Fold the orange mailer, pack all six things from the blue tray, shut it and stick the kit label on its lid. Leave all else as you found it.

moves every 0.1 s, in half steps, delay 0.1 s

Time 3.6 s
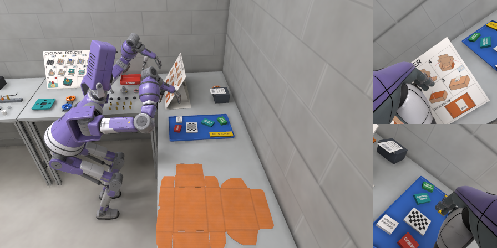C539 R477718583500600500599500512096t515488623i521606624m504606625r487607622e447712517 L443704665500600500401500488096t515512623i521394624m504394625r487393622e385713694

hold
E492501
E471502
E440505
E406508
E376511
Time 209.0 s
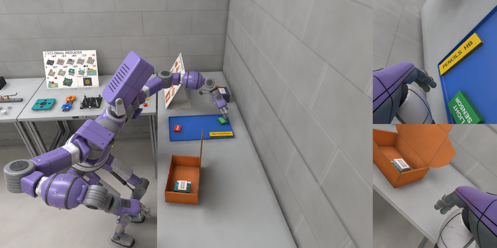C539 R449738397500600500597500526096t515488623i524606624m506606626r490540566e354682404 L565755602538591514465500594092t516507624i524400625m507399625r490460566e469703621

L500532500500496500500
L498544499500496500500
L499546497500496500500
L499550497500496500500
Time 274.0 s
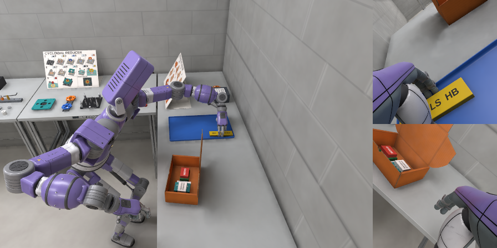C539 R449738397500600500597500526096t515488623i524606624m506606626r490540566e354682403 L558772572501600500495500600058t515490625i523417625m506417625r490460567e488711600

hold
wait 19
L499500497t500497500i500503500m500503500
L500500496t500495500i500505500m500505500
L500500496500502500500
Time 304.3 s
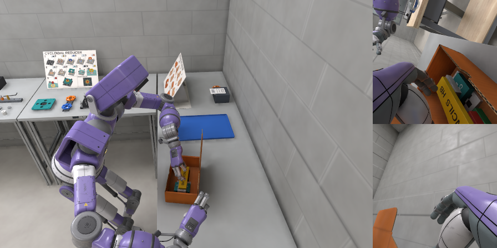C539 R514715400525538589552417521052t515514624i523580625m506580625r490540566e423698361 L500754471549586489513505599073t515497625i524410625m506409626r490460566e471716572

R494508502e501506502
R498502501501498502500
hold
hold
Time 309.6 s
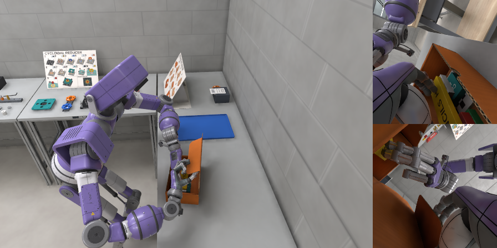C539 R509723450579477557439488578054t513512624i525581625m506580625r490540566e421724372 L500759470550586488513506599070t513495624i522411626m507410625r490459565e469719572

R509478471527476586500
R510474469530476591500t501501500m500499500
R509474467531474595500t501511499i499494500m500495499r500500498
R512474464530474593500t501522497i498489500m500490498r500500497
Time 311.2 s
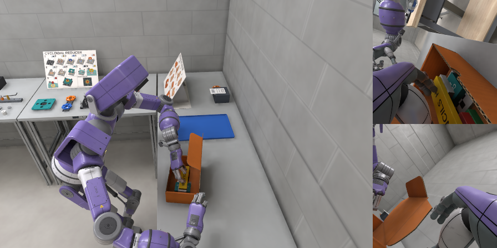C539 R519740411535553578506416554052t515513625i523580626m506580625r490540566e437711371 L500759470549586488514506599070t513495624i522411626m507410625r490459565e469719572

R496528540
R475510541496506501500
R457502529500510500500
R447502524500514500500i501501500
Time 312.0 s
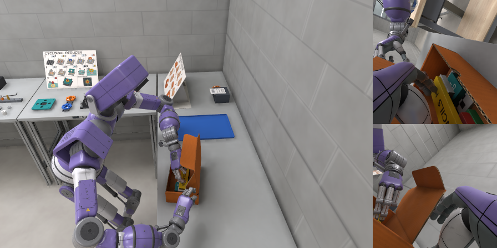C539 R506744425547559566518421558051t515513625i523579625m506580625r490540566e417706362 L500759470549586488514506599070t513495624i522411626m507410625r490459565e469719572

R479492559477530508500i501503500
R488492560477528508500
R498494552481522507500i501504500
R504494539489516504500
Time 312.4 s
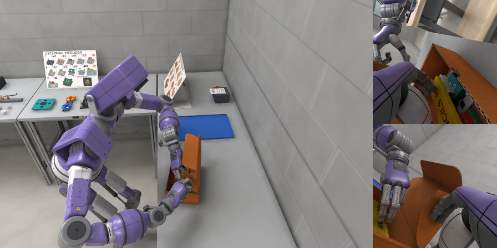C539 R503743435554570546534432564052t515513625i523579625m506580625r490540566e412701360 L500759470550586488514506599070t513495624i522411626m507410625r490459565e469719572

R505496524
R506500500502500499500i501502500
R514502469508492497500
R523506434513482495500
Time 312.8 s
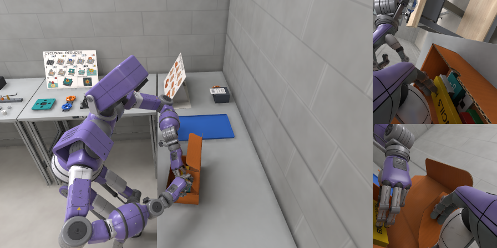C539 R504742436554570546535431564053t515513625i525581625m506580625r490540566e412702360 L500759470550586488514506599070t513495624i522410626m507410625r490459565e469719572

R528508404518474491500
R517506396515468490500
R491500407502464489500i499499500
R457492431484464487500i499498500
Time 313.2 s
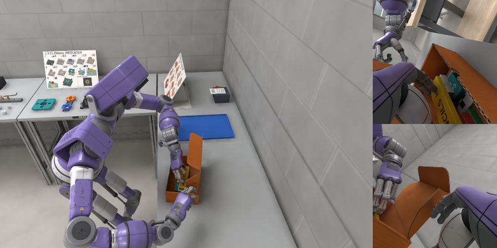C539 R506742417548562562516424563053t515513625i525582625m506580625r490540566e416703361 L500759470549586488514506599070t513495624i522411626m507410625r490459565e469719573

R428484454466464483500
R412480471459466481500
R415482478460468483500
R436488483470476488500
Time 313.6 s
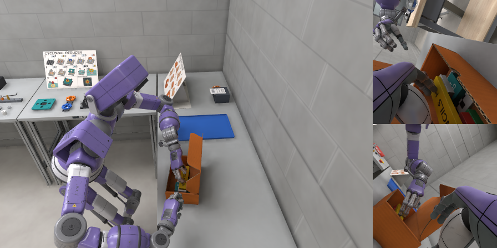C539 R490739410542572556491442581052t515513625i524581625m506580625r490540566e408692358 L500759470550586488514506599070t513495624i522411626m507410625r490459565e469719572

R469494492483488495500
hold
R500500500
hold
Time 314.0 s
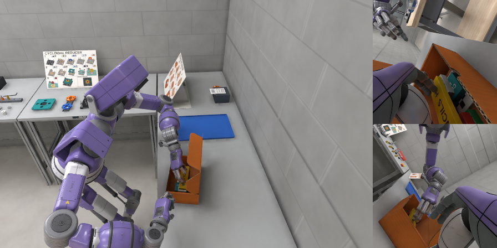C539 R486739409541575553485449584052t515513625i524581625m506580625r490540566e406689357 L500759470549586488514506599070t513495624i522411626m507410625r490459565e469719572

Rt500494500i500505500m500506500 L501500502t502490500i502509500m500511500
Rt500489500i500510500m500510500 L501480502t502484499i501512499m500514499r500500498
Rt500490500 L502454506t502478498i501515499m500515498r500500497
L504434511498500501500t501483498i500509499m500509498
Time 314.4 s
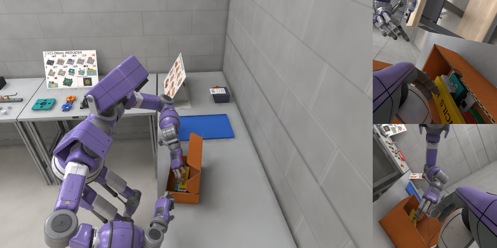C539 R486739408541575553485448584069t515505625i524589625m506589625r490540566e406689357 L500754471549586489513505599044t515481624i523422625m507423625r490459563e470716573

Rm500502500 L504436528494502502500t500506501i501498501m500497501r500500503
L506454538491502503500
L503482526494502502500i500495500
L502496510r500500501
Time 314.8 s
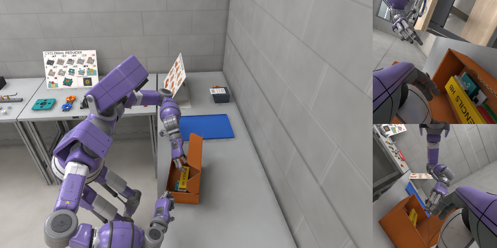C539 R486738409541575553485448584073t515503625i524590625m506591625r490540566e406689357 L501745477548587485514510599050t515485625i524420626m507420626r490459566e469710580

hold
hold
L501496508498500501500
L502488523494502502500
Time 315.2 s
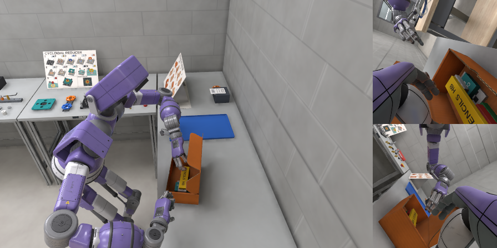C539 R486739408541575553485448584073t515503625i524590625m506591625r490540566e406689357 L501745477548587484515510598052t515487625i523420625m507420626r490459566e468710580

R501500508 L499486556487508505500
R502502518497502499500 L497488591479512506500
R507502536493504498500 L497490612475512507500e398452593
R510502550489504498500 L497490614473512508500e397470572
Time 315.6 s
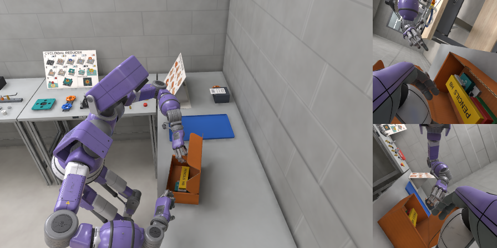C539 R487739412542576551486450586073t515503625i524590625m506591625r490540566e406689357 L500742492543585470521523595052t515487625i523420625m507420626r490459566e454701595

R514504565485506499500 L498492610473512508500e402486553
R518506583481510501500 L499494611473514508500e413488541
R521506597478510499500 L500494611473514508500e434480529
R522506607476512498500 L514494601471512509500
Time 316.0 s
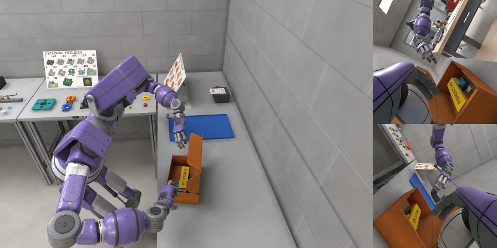C539 R491740428544581538491462592073t515503625i524590625m506591625r490540566e410692358 L499740514535580451527541587052t515487625i523420625m507420626r490459566e436698604

R523508609476512498500 L531498584470508511500
R523506609475512496500 L552502560471504513500
R524506604478510498500e596520528 L565508538472500517500e533572469
R522508601478510498500e602524539 L578512516473496519500e547594448
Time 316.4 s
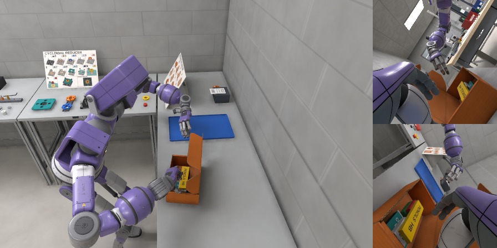C539 R495742449548586520498478598073t515503625i524590625m506591625r490540566e426698362 L508739527526571434526560575052t515487625i523420625m507420626r490459566e438705602

R522512601476512498500 L593516504470492522500e560606427
R520520589480512497500 L595516497472490523500e567594416
R516530571484510497500 L588516495476492522500e568572413
R508542546489506500500e538550546 L569512496480494516500e558544427
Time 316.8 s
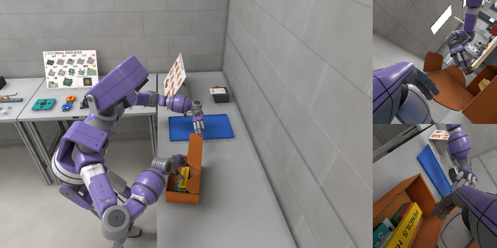C539 R500746467550587504505493600073t515503625i524590625m506591625r490540566e445706374 L526742527520560423511577563052t515487625i523420625m507420626r490459566e451723586

R503554525e508562533 L549510495485496512500e545524443
R501554508497502499500e486556520 L528506496494496507500
R499550503e481544511
R498536501e484532508
